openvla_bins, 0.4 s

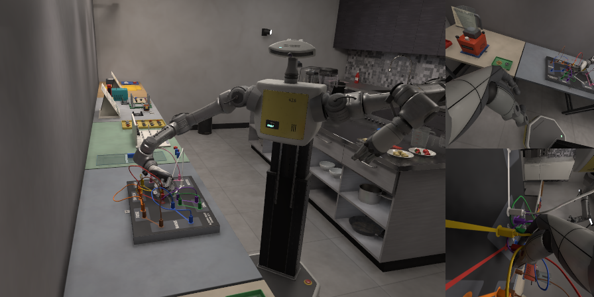R -269 216 1501, 3 82 -57, 100 2 8, 0, tips 18 39 122, 19 62 124, 7 48 67, -11 47 59. L 454 20 1129, -31 48 82, 69 -48 54, 15, tips 16 -29 122, 18 -73 123, 6 -47 80, -11 -44 71. Base. Camera 759, 4 -95 -32

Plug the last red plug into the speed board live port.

128 131 129 128 128 128 0 130 134 125 130 122 123 128 128 128 128 128 128 128 128 128 128 128 128 36 128 128 128 128 128 128 128 128 128 128 128 128 128 128 128
